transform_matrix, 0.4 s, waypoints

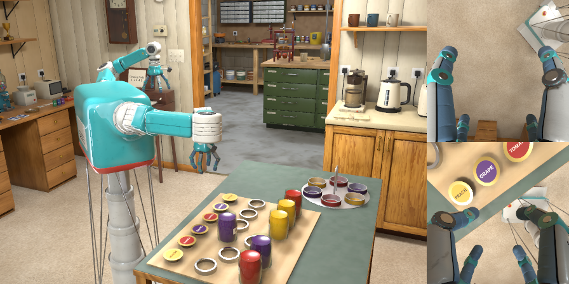R 289 -291 1016, 1 1 -100, -71 70 0, 68, tips 0 -41 123, 41 0 123, 0 41 123, -41 0 123. L 345 439 1204, 0 0 -100, 0 -100 0, 126, tips 0 73 123, 73 0 123, 0 -73 123, -73 0 123. Base. Camera -334 -1674 1645, 41 85 -33, 90 -44 -3
right matrix: -0.700 -0.714 0.007 0.289 -0.714 0.700 0.008 -0.291 -0.011 0.000 -1.000 1.016; gripper: 0.068; thumb: 0.000 -0.041 0.123; index: 0.041 0.000 0.123; middle: 0.000 0.041 0.123; ring: -0.041 0.000 0.123
left matrix: 1.000 0.000 -0.002 0.345 0.000 -1.000 -0.001 0.439 -0.002 0.001 -1.000 1.204; gripper: 0.126; thumb: 0.000 0.073 0.123; index: 0.073 0.000 0.123; middle: 0.000 -0.073 0.123; ring: -0.073 0.000 0.123
base: 0.000 0.000 0.000

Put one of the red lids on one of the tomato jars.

right matrix: -0.403 -0.915 0.010 0.246 -0.915 0.403 0.002 -0.420 -0.006 -0.009 -1.000 0.919; gripper: 0.069; thumb: 0.000 -0.042 0.123
left matrix: 1.000 0.000 -0.001 0.345 0.000 -1.000 0.000 0.439 -0.001 0.000 -1.000 1.204
